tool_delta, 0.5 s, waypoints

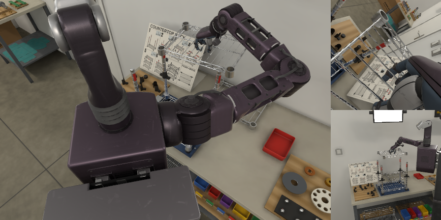R 131 513 750, 15 97 18, -79 1 62, 17, tips 11 23 106, 18 71 106, 5 34 54, -11 71 103, -17 32 46. Base. Camera 934, -5 76 64, 100 6 0

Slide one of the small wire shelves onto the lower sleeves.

R633556483500505500486t502528492i499484499m500500500r500492500l500500500
